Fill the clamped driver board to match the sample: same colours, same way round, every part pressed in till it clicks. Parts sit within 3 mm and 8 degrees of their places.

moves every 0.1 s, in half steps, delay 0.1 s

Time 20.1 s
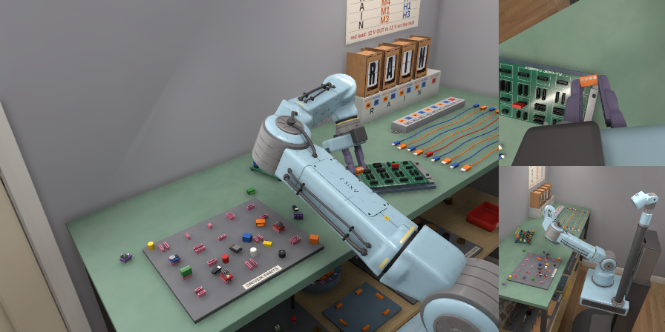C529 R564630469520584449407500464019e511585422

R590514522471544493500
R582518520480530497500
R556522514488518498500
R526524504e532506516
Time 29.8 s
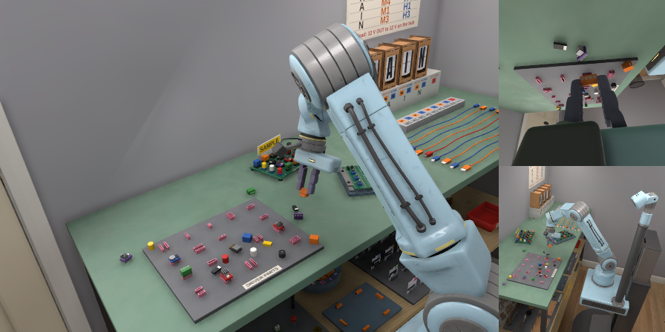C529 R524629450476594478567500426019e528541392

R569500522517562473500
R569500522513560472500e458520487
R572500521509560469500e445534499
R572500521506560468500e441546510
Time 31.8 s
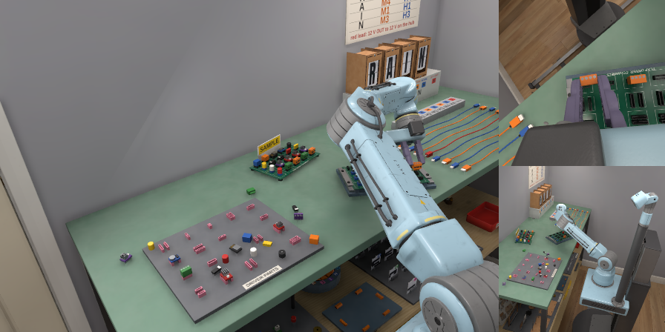C529 R603632475506569428400501492019e551586445

R506514503
hold
R500500500
hold
R500502500
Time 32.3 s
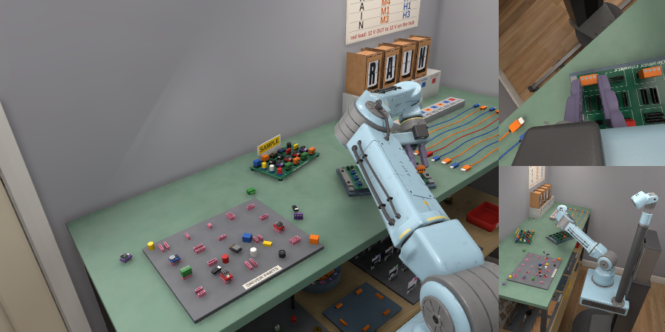C529 R604635476505568427400500494019e556589447

R500508500
R502516500500502502500
R500516500
R500514500
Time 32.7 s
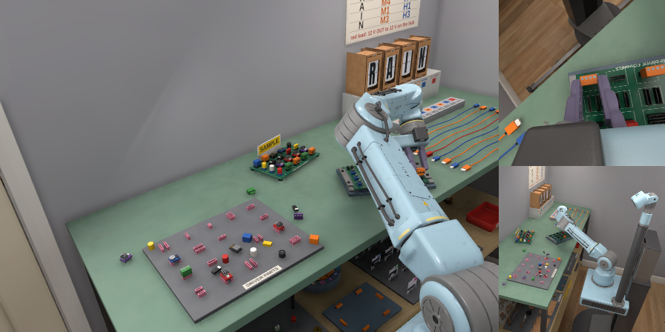C529 R605637476503568427400499495019e556590447

R498512500
R500512500
R500516498
R501516496
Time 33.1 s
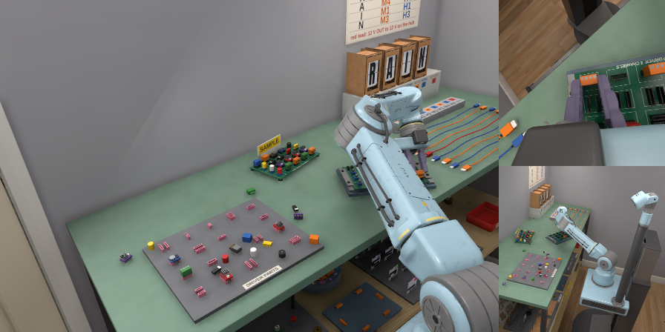C529 R604639476503568427400499495019e556592448

R501514496
hold
hold
R500504498
R500500500
R500498500
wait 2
R500498500500500500510
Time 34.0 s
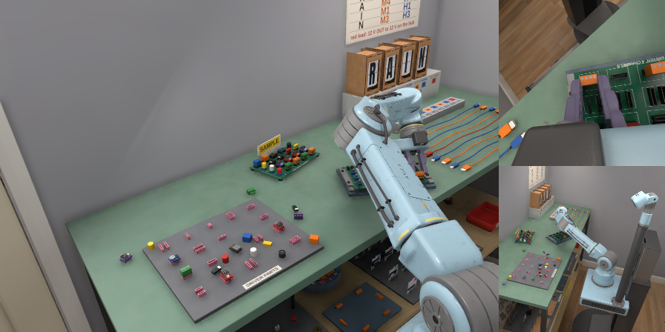C529 R604640476503568427400499495019e556592448

R500498500500500500505
hold
R500500500
hold
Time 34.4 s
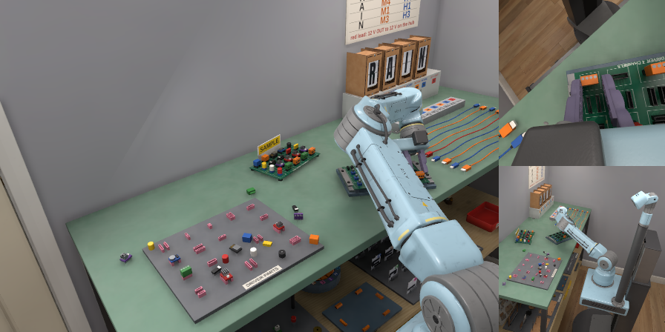C529 R605639476503568427400499495025e556592448

R502500500
R502492500
R502478498
R485466495506492501500
R459458491514478502500e426468471
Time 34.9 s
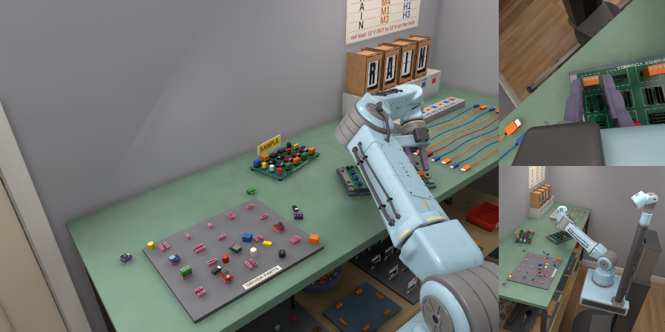C529 R605636476504568427400499494025e557591447

R438460485522462504503e386468456
R438474483527450507500
R442488486531444509500
R441494488532440514500
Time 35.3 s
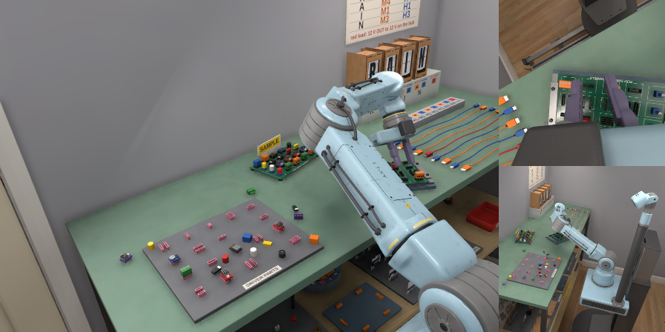C529 R594630473518579441405498469028e536583438

R439496487529438519500
R440496485526438523500
R440498485526438525500
R438498485523438528500
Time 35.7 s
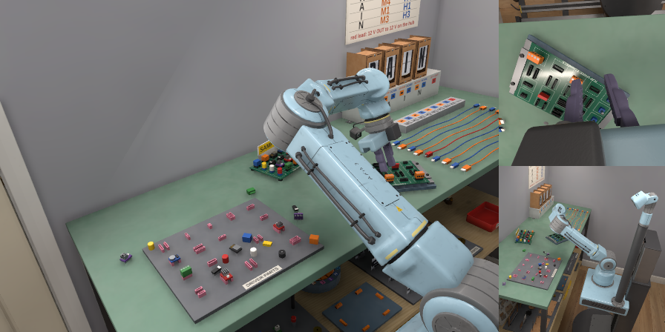C529 R579629470525594476434499425028e517572420

R440500485519438532500e502426429
R442500486515438533500
R440500485510438534500
R440500485506438536500
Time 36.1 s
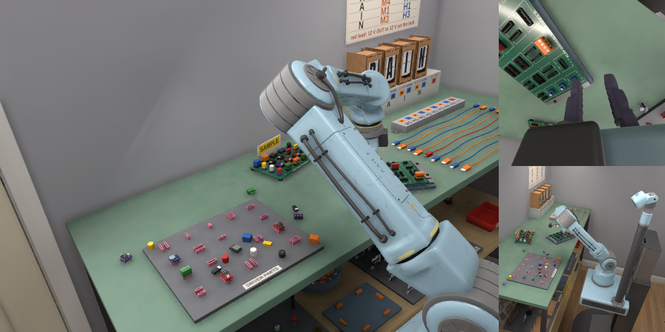C529 R566629466508600498477499403028e517556404

R438500485500438536500
R438500485495438538500
R440500485493438537500
R439500487490438535500
